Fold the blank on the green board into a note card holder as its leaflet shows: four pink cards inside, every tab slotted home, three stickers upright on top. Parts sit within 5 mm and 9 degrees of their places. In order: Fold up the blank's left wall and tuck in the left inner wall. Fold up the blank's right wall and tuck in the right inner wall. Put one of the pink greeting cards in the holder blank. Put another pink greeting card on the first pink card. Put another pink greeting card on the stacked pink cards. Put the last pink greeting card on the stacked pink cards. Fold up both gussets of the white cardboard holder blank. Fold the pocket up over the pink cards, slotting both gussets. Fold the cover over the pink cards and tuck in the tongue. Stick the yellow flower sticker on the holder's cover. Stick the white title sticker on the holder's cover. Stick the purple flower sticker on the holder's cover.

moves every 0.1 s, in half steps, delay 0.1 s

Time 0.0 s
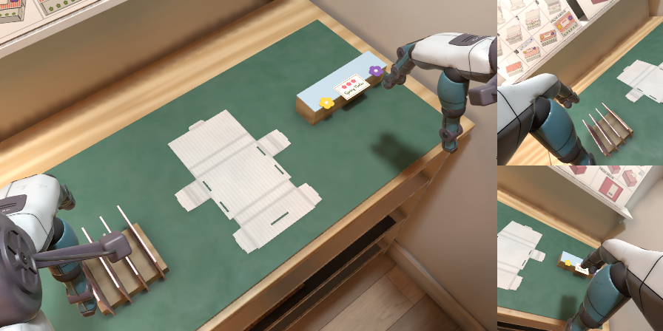C558 R567632360500600500457500590119t521486652i530630654m506630655e624671292 L446626301501600500542500409119t521513652i530370654m506370654e499633194

hold
R500490500e491488485 L500490500e499490497
R500472500502500501500e486470476 L500472500502500501500e497472492
R498458499e493458482 L500458500e497456488
R500468500e506460487 L500468500e499454488
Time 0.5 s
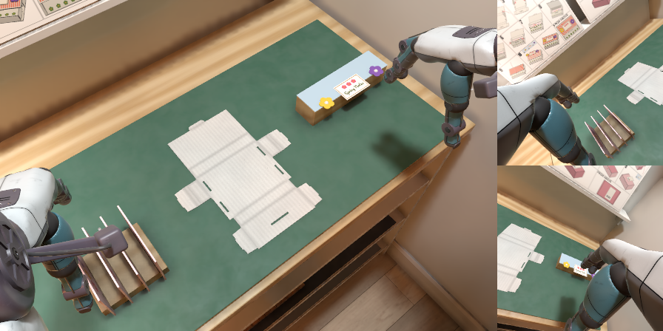C558 R566628360499600501457499590119t521486652i530630654m506630655e622668290 L446622301500600501542501409119t521513652i530370654m506370654e498630193

Re510474487 L500486500e501466487
R503508499498500499500 L502508501498500499500
R501510498 L500510500498500499500
hold
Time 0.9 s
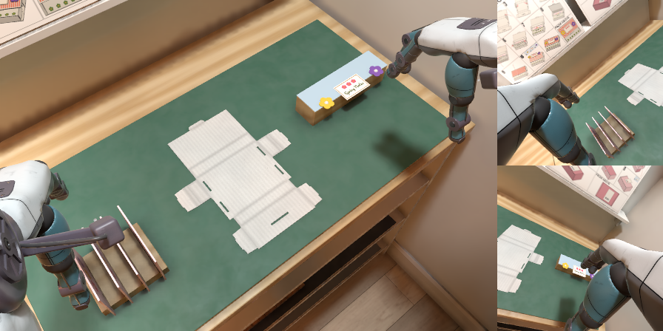C558 R567626360500600500457500590119t521486652i530630654m506630655e624662287 L446620301501600500542500409119t521513652i530370654m506370654e498623191

R497496501500500500500
hold
B500501500
B500504502
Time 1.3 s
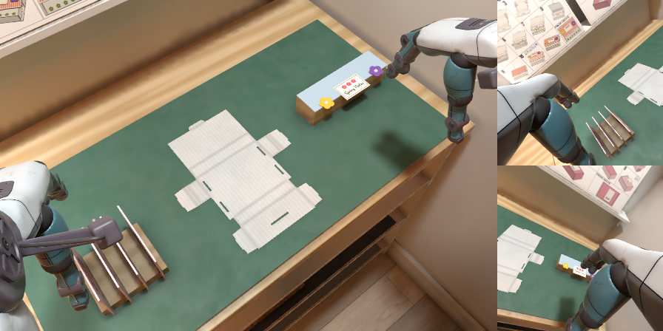C558 R566626360500600500457500590119t521486652i530630654m506630655e623662287 L446620301501600500542500409119t521513652i530370654m506370654e498623191

R500498500 B499508504
B499513507
B499518509
B499523511
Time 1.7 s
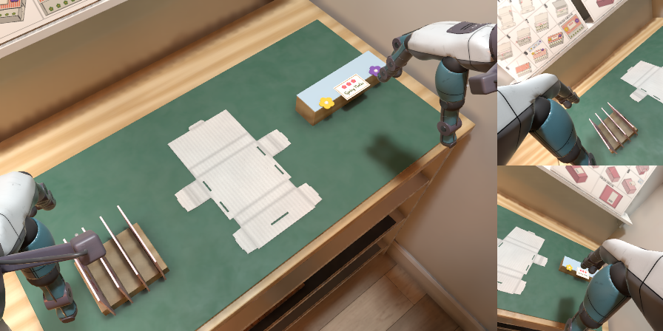C558 R563626358499600500456500590119t521486652i530630654m506630655e620662285 L443620298500600500543500410119t521513652i530370654m506370654e496623188

B498526513
B498529515
B498532517
B498535517
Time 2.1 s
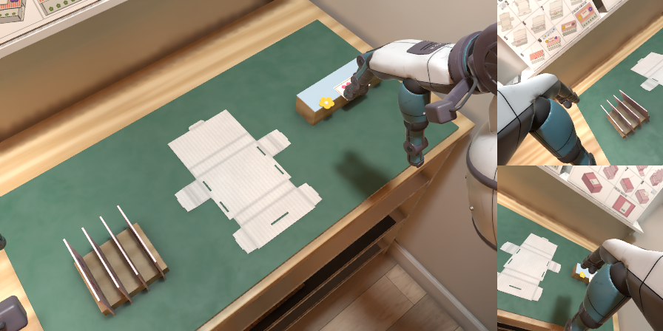C558 R547626348500600500452500588119t521486652i530630654m506630655e609662279 L430620283500600500547500412119t521513652i530370654m506370654e489623177

B497536518
B497537519
B497537519
B497537519
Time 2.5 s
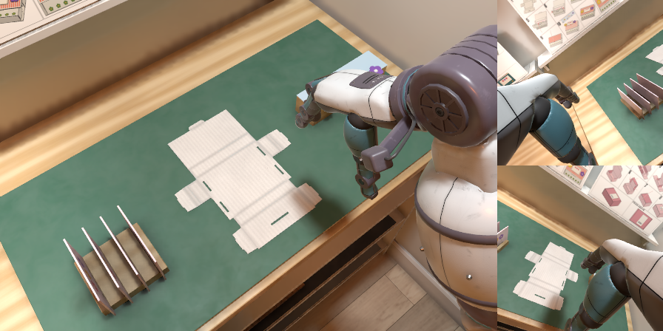C558 R528626335500600500447500585119t521486652i530630654m506630655e595662270 L415620263501600500552500415119t521513652i530370654m506370654e480623161

B498536518
B498535518
B498533517
B498531515
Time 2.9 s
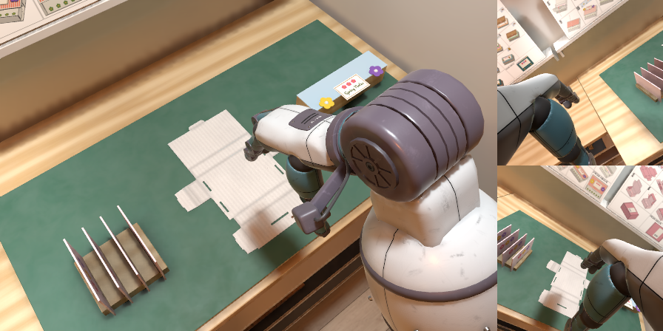C558 R510626322500600500443500582119t521486652i530630654m506630655e580662260 L401620243501600500556500417119t521513652i530370654m506370654e472623145

B498527513
B498523512
B499519510
B499516508
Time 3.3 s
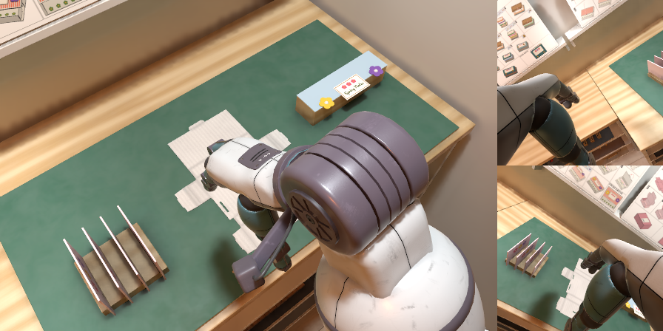C558 R498626311500600500440500580119t521486652i530630654m506630655e569662252 L392620228501600500560500420119t521513652i530370654m506370654e466623132

B499511506
B500506503
hold
hold
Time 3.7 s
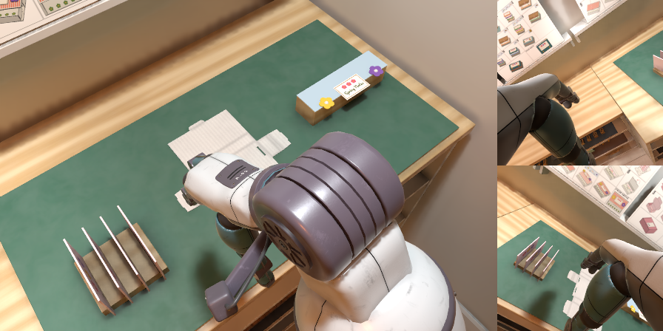C558 R493626307500600500439500579119t521486652i530630654m506630655e565662248 L388620222501600500561500421119t521513652i530370654m506370654e464623127

hold
hold
hold
hold
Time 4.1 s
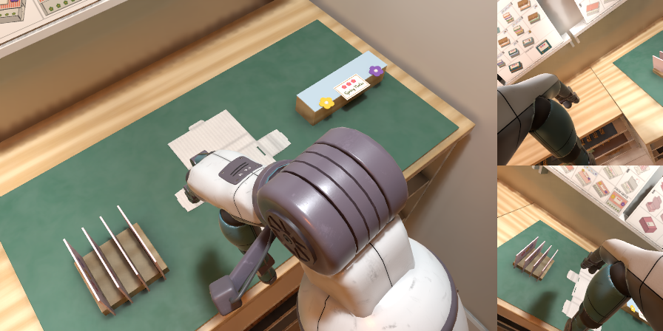C558 R494626307500600500439500579119t521486652i530630654m506630655e565662248 L389620223500600500561500421119t521513652i530370654m506370654e464623127

R498502504
R493508510502498501500
R484516517502496501500e510508522
R475524526503494499500e516510538
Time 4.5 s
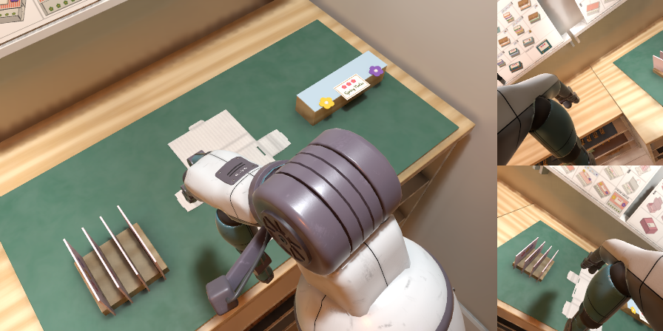C558 R493627308499600501438499578119t521486652i530630654m506630655e565662249 L389620223501600500561500421119t521513652i530370654m506370654e464623127

R468534538504492500500e520512548
R463544549504492502500e526514555
R461554559503490503500e533516565
R460556570502490505500e537514573
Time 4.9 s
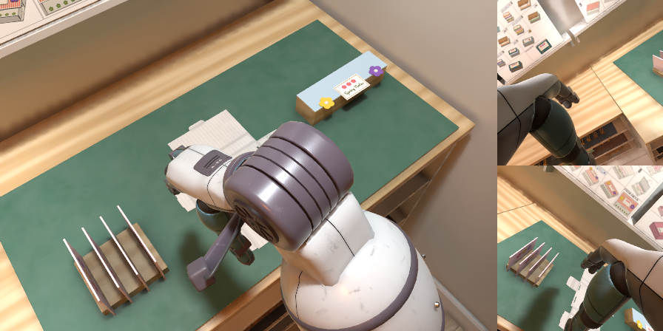C558 R485635317500600503433498575119t521486652i530630654m506630655e569665259 L389620223501600500561500421119t521513652i530370654m506370654e464623127

R462564580499492506500e540512581
R469570589497492507500e546510588
R476570599494494508500e551504593
R483566606491498509500e553498593
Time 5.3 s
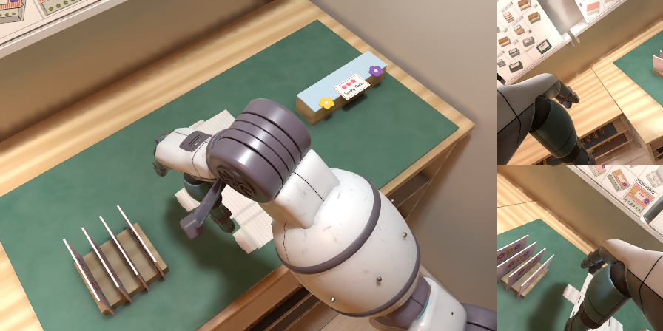C558 R477649335498600502429497570119t521486652i530630654m506630655e577667276 L389620223501600500561500421119t521513652i530370654m506370654e464623127

R493562615490500513500e554494594
R504558620489502515500e558492591
R512546621486506516500e557486589
R518532622486508516500e553480583
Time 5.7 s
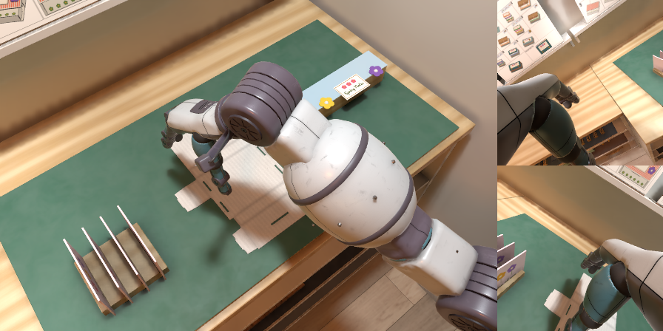C558 R476661359491599494429497571119t521486652i530630654m506630655e587665297 L389620223501600500561500421119t521513652i530370654m506370654e464623127

R527526617486510516500e552480576
R530518610488512517500e550480566
R530510601490512517500e545480557
R529502587491512516500e538482547
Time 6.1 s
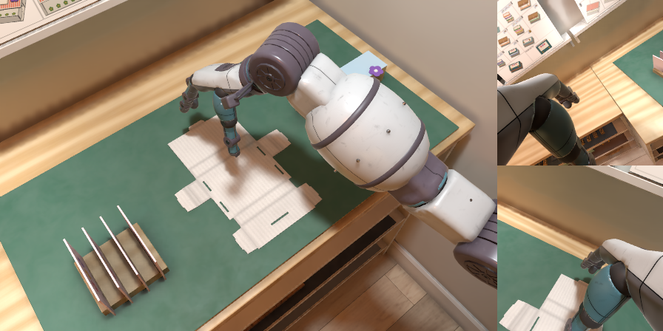C558 R480666383480597486435498576119t521486652i530630654m506630655e597660314 L389620223501600500561500421119t521513652i530370654m506370654e464623127

R526500570492510512500e529484537
R520496553496508509500e521488527
R513496534498506505500e515492515
R507500514
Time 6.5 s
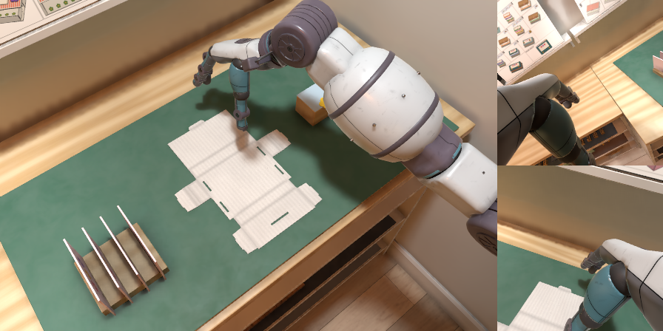C558 R485666397472594482440497580119t521486652i530630654m506630655e604656323 L389620223500600500561500421119t521513652i530370654m506370654e464623127

hold
hold
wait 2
Li498500500m500510500
Li496500500m500537493
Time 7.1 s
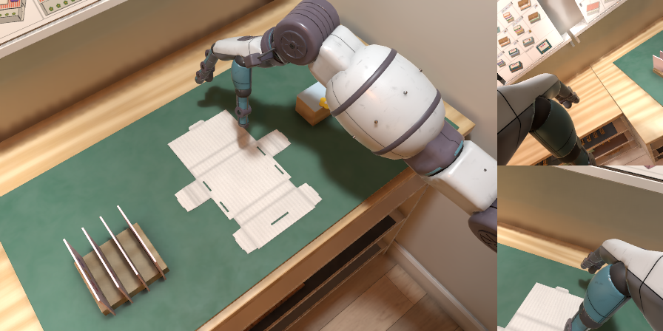C558 R485666398471594482441497580119t521486652i530630654m506630655e604656324 L389620223501600500561500421119t521513652i530370654m506370654e464623127

Li493500499m501565468
Li494500499m502561450
Lm503537448
hold
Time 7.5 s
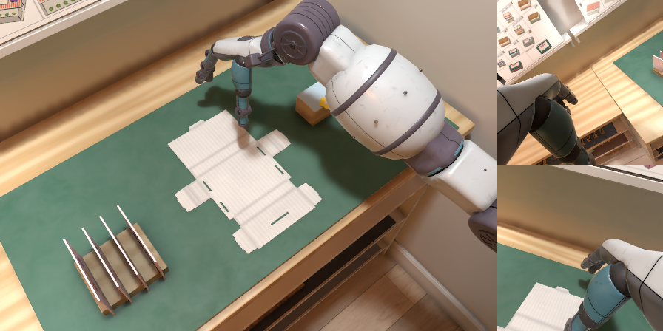C558 R485666398471594482441497580119t521486652i530630654m506630655e604656324 L389620223501600500561500421091t521514652i523371653m506433625e464623127

Li499500500
Lm500500496
hold
hold
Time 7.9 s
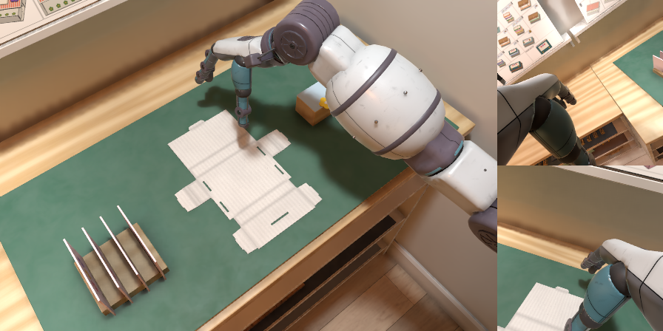C558 R485666398471594482441497580119t521486652i530630654m506630655e604656324 L389620223501600500561500421085t521514652i522371653m508445593e464623127

Ri499500500m500494500
Ri496500500m500465495
Ri494500499m501435470
Ri493500499m502436449
Rm503461447
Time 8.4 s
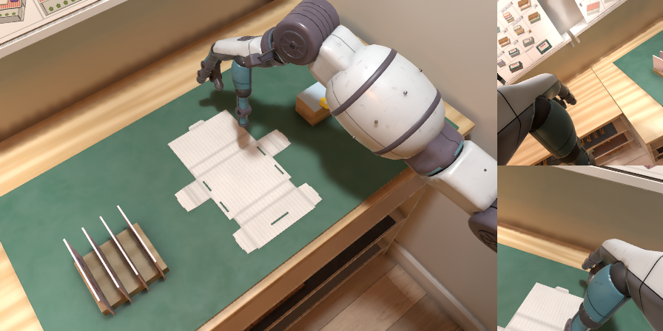C558 R485666398471594482441497580105t521486652i526629653m506593648e604656324 L389620223501600500561500421085t521514652i521371653m508445593e464623127

Rm502487467
hold
Rm500499496
hold
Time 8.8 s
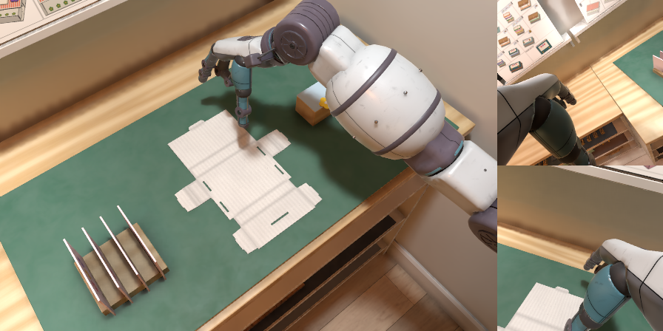C558 R485666398471594482441497580086t521486652i522630653m508554594e604656324 L389620223501600500561500421085t521514652i521371653m508445593e464623127

Rm500500499
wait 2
R500502500t500502501i500498501 L523514541501500498500t500498501i500502501
Ri500495502 L549530581503500497500i500504502
Rt500505501 L559536598503500497500t500495501
R501502503t500504501i500490502m500500499 L560534601503500497500t500496501i500510502
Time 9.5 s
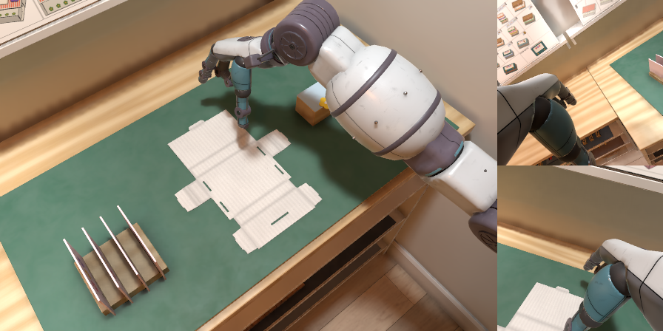C558 R485666397471594482441497580084t522487652i522628653m509554593e604656324 L394623231502600501561500421083t521513652i521372653m508445593e463624129

Rt500502501i500499500m500500499 L559534598503500497500t500498501i500503501
R500502500t500504501i500499500m500499500 L557536598505500498500t500496500i500503500e489524545
Rt500504500i500500499m500500501 L557536598505500498500t500496500i500501499e490532552
R500502500499500502500i500495500 L559536598506500496500t500496500i500504500e489534559
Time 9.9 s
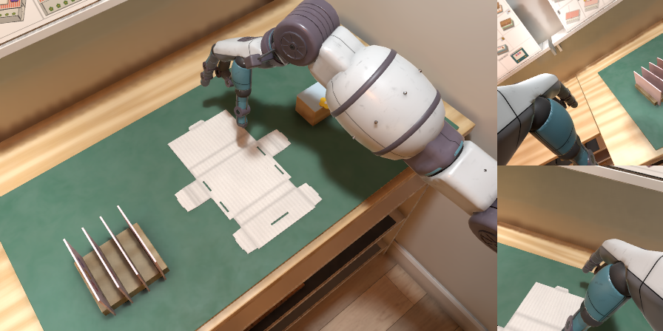C558 R485666398471594482441497580077t522492653i522623655m509554592e605656324 L407630252504600503561500421076t521508654i521378655m508445593e459626136

Rt500503500 L559536598t500495500e492536562
Rt500504500i500496500 L559534598505500498500t500494501i500506501m501501499e497540571
R500498500t500504500i500497500 L557532598505500498500t500499500i500501500m500501500e502542575
Rt500504500i500496500 L560538597506500496500t500498500i500503500
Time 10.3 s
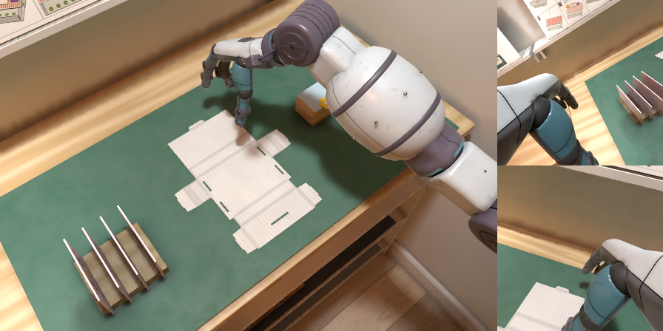C558 R485666398470594482441497580069t522497654i522617655m509554593e605656323 L419638274506600505561501421067t522502654i522383655m508445593e457634150

R500502500t500503500i500496500 L558536596t500498499i500502499
Rt500504500i500496500 L557536598505500498500
R500502500i500496500 L557534598505500498500t500496500i500503500
R500502500t500503500i500496500 L560534597503500497500t500495500i500505500
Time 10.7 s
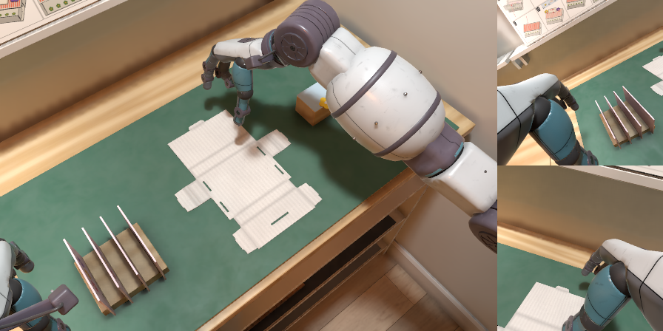C558 R485667398471594482441497580062t522501654i522612655m509554593e605656323 L432646295508599508561501421062t522499653i522387655m508446593e459643168

R500502500t499503500i499496500 L560536597503500497500t500494500i500506500
Rt499503500i499495500 L558536596506500496500
R500502500t500503500 L558536596t500495500i500505500
Rt500504500i500495498 L558534596505500498500t500495500i500505497
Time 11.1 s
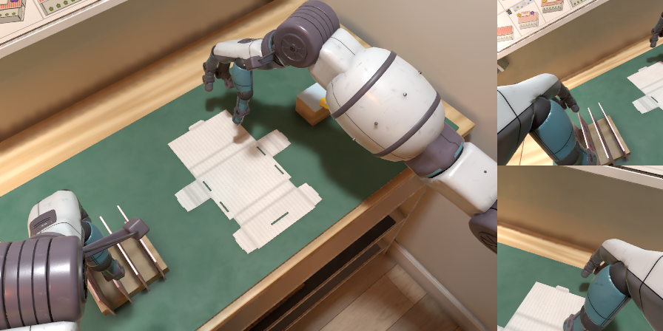C558 R485667398471594482441497580056t521505654i521607655m509554593e605656323 L445653316511599511561502421053t522493653i522393654m508446593e464651187

R502502501i500496496 L559536598505500498500t500495499i500505496
Rt500504500i501496494 L558538596503500497500t500495496i500504493
R500502500t501505497i501497494 L554540590503500497500t500495493
R500502500t500504498i501497493 L548544580505500498500t500494500i500504501m500500499
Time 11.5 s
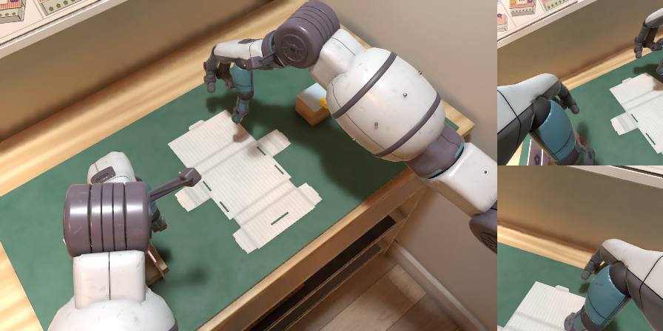C558 R486667398471594482441497580049t521509654i521601651m509554593e605657323 L458661337513598513561502421044t522487652i522399650m508446593e472656205

Rt500504495i501497494 L538552563t499502502i500501498m500499500
Rt500504493i501497493 L526560544503500499500t500500499i501501497
R500500500i501497494 L515570524503500499500t500497495i500501500
R500502500t501504492i501497493 L505574509t501486493i501509500m501500497
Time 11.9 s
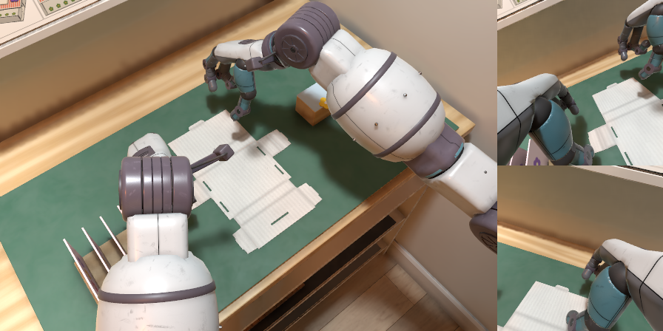C558 R486668398470594482441497580040t522515649i523596642m509554593e605657323 L467671352514598514561503421040t522485651i522402647m508445593e480659215

Rt501505491i501497495 L500550500t500499496i499500500m501500500
Rt502505491 Lt500497500i501505497m500501499
R500500500t501504492 Lt500494501i501507497m500500496
Rt500503501i500496499m500500498 Lt500504499i500496498m500500501
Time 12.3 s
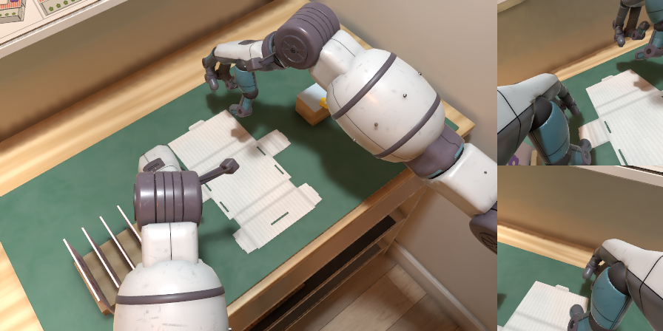C558 R486668398470594482441497580032t523522638i524592635m509554593e605657323 L468681354515598515561503421033t522479645i523405646m509446592e483662214

Rt500505502i501494499m500499496
Rt500501498i500499500m500500499 Lt500508498
R500508500t501499498i500500501m500500501
R500516500t500502497i500498500m500501500
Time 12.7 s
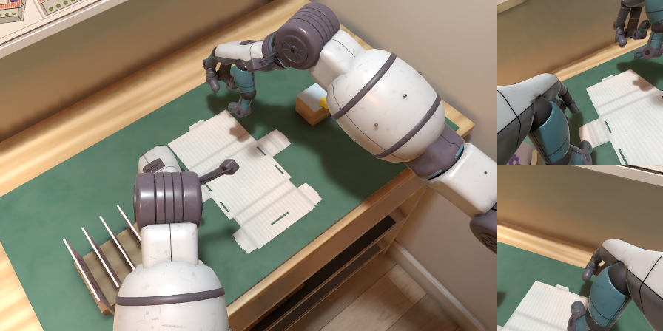C558 R486668398470594482441497580025t524526637i525588634m509554591e605657323 L468681353515598515561503421037t522481644i523402644m509446593e483662213

R500532500t500500499i500500501m500500501
R500544500t500500499i500499500
R500560500t500501499i500501500
R500562500502500501500i500501500m500500501
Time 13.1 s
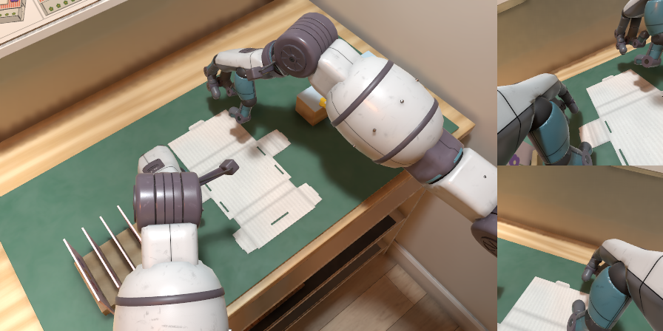C558 R486673398471594482441497580025t524526634i525588635m509554592e606658321 L468681353515598515561503421038t522482644i522401644m509446593e483662213

R500542500
R501516498
hold
hold
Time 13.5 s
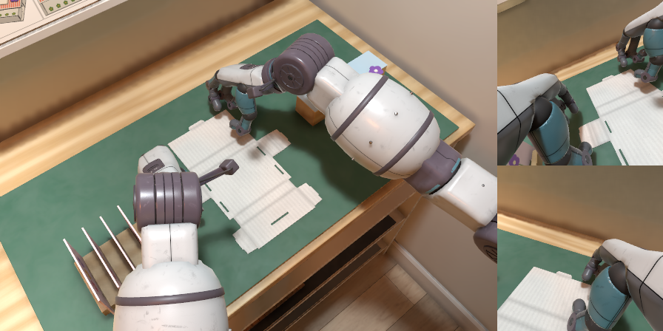C558 R485683398470594482441496580024t524528633i525589635m508554593e607659319 L468681353515598515561503421038t522482644i522401644m509446593e483662213

hold
hold
R493522497 L501524498
R487542494 L503548497
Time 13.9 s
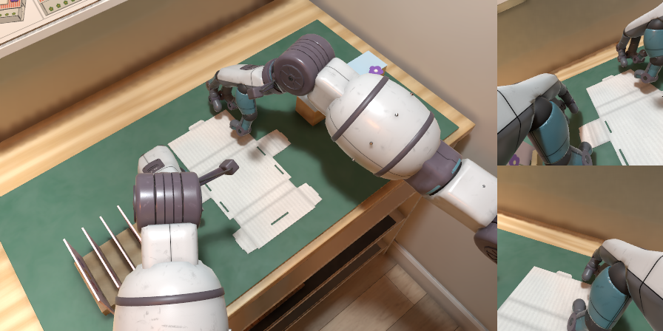C558 R485684398470594482441496580024t524528633i525589635m509554593e607660319 L468681353514598515561503421038t522482644i522401644m509446593e483662213

R490546493 L504552495
R495530498 L501532498
R500516500 L500516500
hold
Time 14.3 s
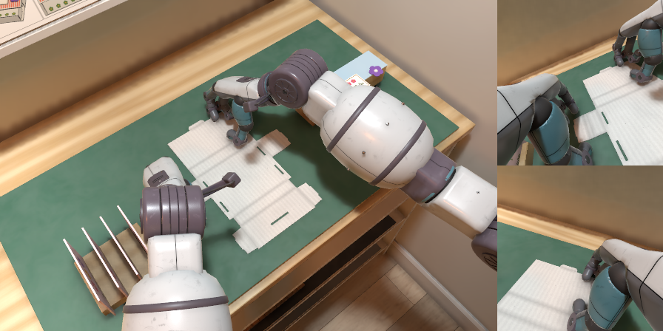C558 R484691397470594482441496580024t524528633i525589635m508554593e605660317 L468689353515598515561503421039t522483643i522401644m509446593e486663211

R500514500t500499501 L500512500
hold
Rt499498502 Lt501499497i501502497
R499514502 L500508500498502499500t500498500i500503500
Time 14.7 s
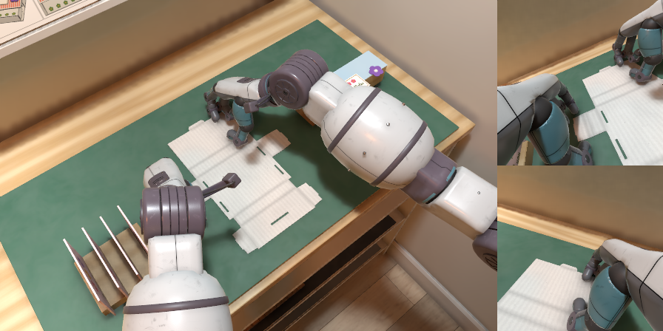C558 R484691397470594482441497580023t525529632i525589635m508554593e605660317 L469690352515598515561503421037t522481643i522402644m509446593e486663211

R499518502t499497503 L502506501496502498500t500495499i500506499m500500496
L500506504t501492499i501508499
L498510504t501494498i501506498m500501496
L498512504t501494498i501505498m500500496
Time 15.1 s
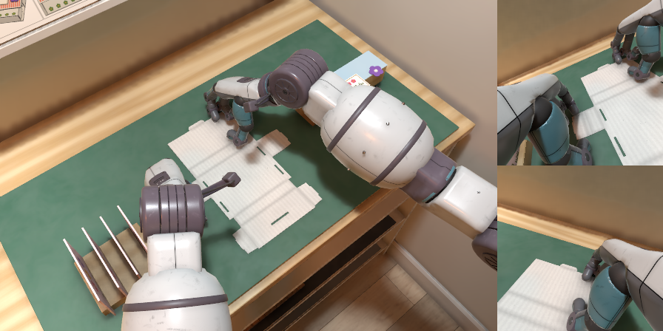C558 R484691397471594482440497580023t525528632i525589635m508554593e605660317 L469691352516598513560500420029t523476640i523407643m509446589e485663212

Rt498497503 L499512502t500496499i501505498m500500496
L499512502i501505498m500500496
Rt498497504 Lt500497499m500500496
Li501504498m500500496
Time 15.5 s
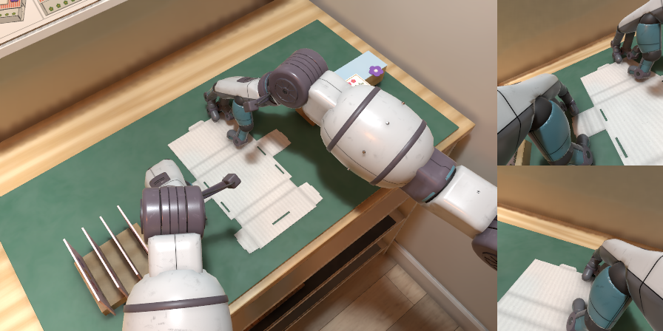C558 R484691397471594482440497580023t525528632i525589635m508554593e605660317 L469691352516598513560501420024t524472638i524410641m509446585e486663212

L497510501t500498499m500500496
Rt497496503 Lt500498499i501504498m500500497
Lt499498498i500504497m500499497
hold
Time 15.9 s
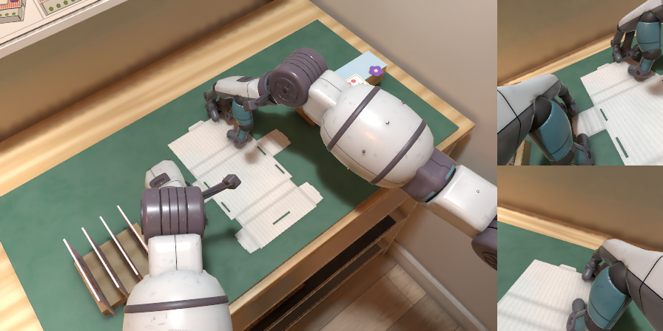C558 R484691397471594482441497580024t525528633i525589635m508554593e605660317 L469692352516598513560501420023t525472637i524410639m509446580e486663212

Lm500499499
hold
Lt500495495i502507494
hold
Rt496497503
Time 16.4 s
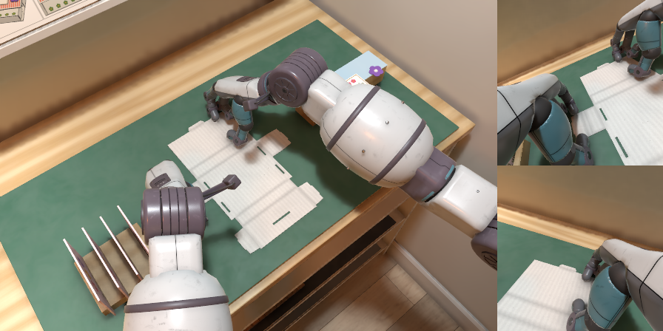C558 R484691397471594482441497580024t525527633i525589635m508554593e605660317 L469692352516598513560501420025t525472635i525409637m509445579e486663212

hold
Li500507498
hold
L498500499
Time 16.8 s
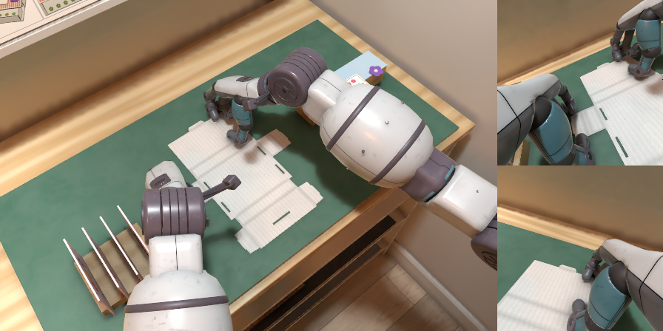C558 R484691397471594482441497580024t524527634i525589635m508554593e605660317 L469692352516598513560501420026t525473633i525409635m509445579e486663212

L500492500504500502500
Rt497497502 L500484500
L502480501502500501500
L503478503t499493499i501509498
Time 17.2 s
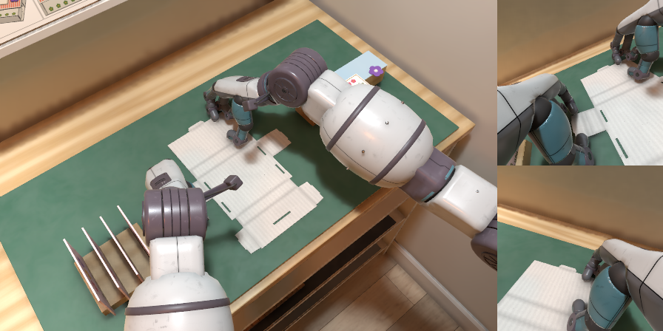C558 R484691397471594482441497580024t524527634i525589635m508554593e605660317 L469690352515598515560503420025t525473633i525409635m509445579e486664211

L506476507
L509476510
Rt497498502 L512476512
L516478514
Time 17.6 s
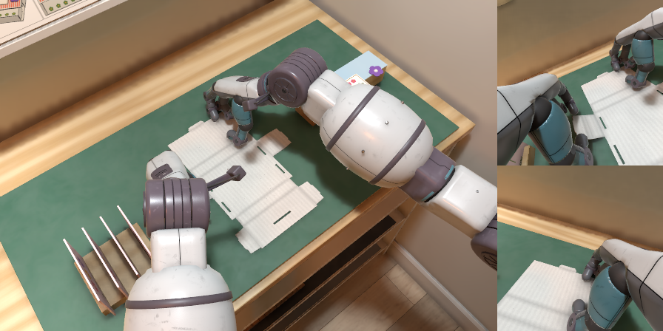C558 R483691397471594482441497580025t524527633i525589635m508554593e605660317 L471685354515598515560503420025t524473634i525410636m509445579e486663213

L519482517e500498515
L519488517t501494498i501505498e502498516
L517492516t500505501i499498501m500500503e506500516
L512496512t500503502i500501502m500501514e506500511
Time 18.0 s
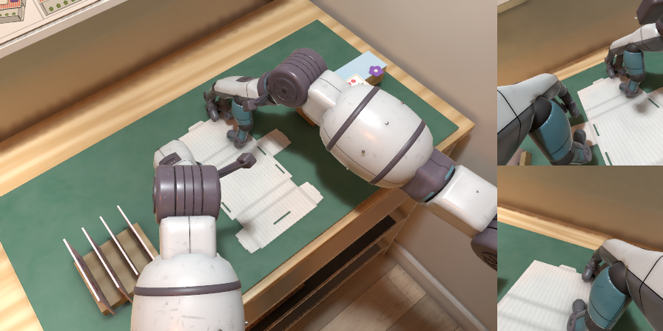C558 R483691397471594482441497580024t524527633i525589635m508554593e605660317 L475681356515598515560503420013t524465631i526419633m509445579e486663216

Lt500500502i500502502e503500503
hold
Lt500495500i500503500
R499502502500500500500 L499502502t500499499i500501500
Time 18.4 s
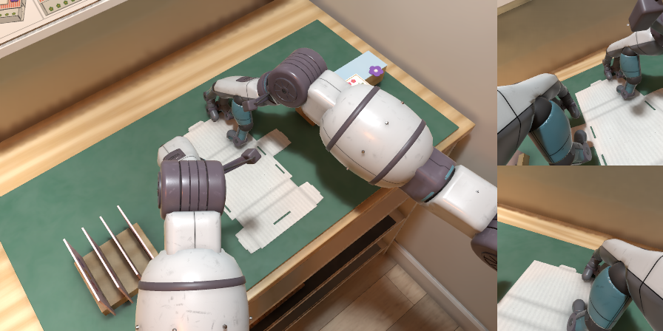C558 R483691397471594482441497580024t524527633i525589635m508554593e605660317 L476680357515598515560503420012t524466634i526420635m509446592e487663218

Rt497498502 Lt500497499i500504499m500500498
Lt500494498i501506498m500501496
Rt499500500 Lt500493497i501507497
Lt501494498i501505498m500500496
